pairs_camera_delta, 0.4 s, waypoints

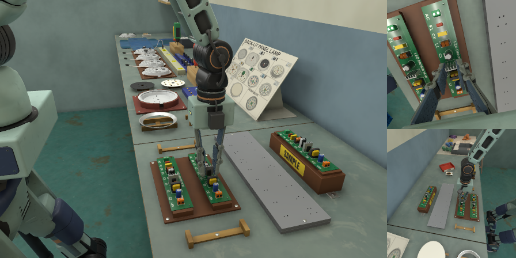R 39 94 732, 0 90 45, 97 -11 23, 23. Base. Camera 467, 0 -90 -45

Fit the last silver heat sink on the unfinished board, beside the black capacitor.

position x=+0 y=+4 z=+2 rotation rx=+0.0 ry=+0.2 rz=+0.1 grip=-7 | base forward=+0 left=+0 turn_left=+0.0
